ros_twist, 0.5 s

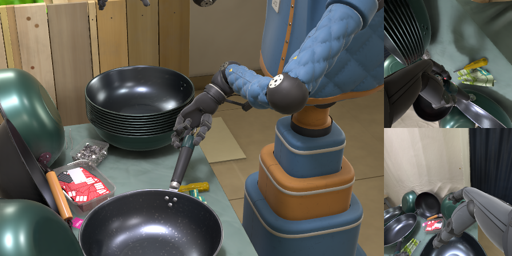R 550 -128 419, 6 76 -64, 99 4 14, 96, tips 17 -13 122, 29 106 123, 6 107 125, -18 107 121. L 452 197 136, 49 80 -35, -57 59 57, 41, tips 17 -18 124, 26 -76 125, 6 -75 125, -13 -40 67. Camera 828 1543 1008, -24 -83 -51, -96 27 1

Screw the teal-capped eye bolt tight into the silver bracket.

right_twist: {linear: {x: 0.000, y: 0.001, z: 0.000}, angular: {x: 0.00, y: 0.00, z: 0.00}}
right_gripper: {position: 0.096}
right_thumb: {thumb_x: 0.000, thumb_y: 0.000, thumb_z: 0.000}
right_index: {index_x: 0.000, index_y: 0.000, index_z: 0.000}
right_middle: {middle_x: 0.000, middle_y: 0.000, middle_z: 0.000}
right_ring: {ring_x: 0.000, ring_y: 0.000, ring_z: 0.000}
left_twist: {linear: {x: 0.000, y: -0.003, z: -0.001}, angular: {x: -0.97, y: -1.58, z: 0.68}}
left_gripper: {position: 0.041}
left_thumb: {thumb_x: 0.000, thumb_y: 0.000, thumb_z: 0.000}
left_index: {index_x: 0.000, index_y: 0.000, index_z: 0.000}
left_middle: {middle_x: 0.000, middle_y: 0.000, middle_z: 0.000}
left_ring: {ring_x: 0.000, ring_y: 0.000, ring_z: 0.000}
